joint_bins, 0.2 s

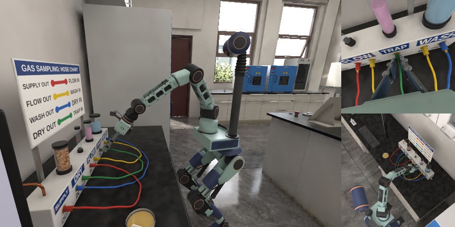R joints -40 39 -31 92 8 18 20, 711 153 61, 62 -6 -78, -10 -100 0, 14. Torso joints 213. Base. Camera 589 999 456, -25 -93 -25, -97 26 2

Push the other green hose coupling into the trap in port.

129 129 128 127 128 125 128 0 128 128 128 128
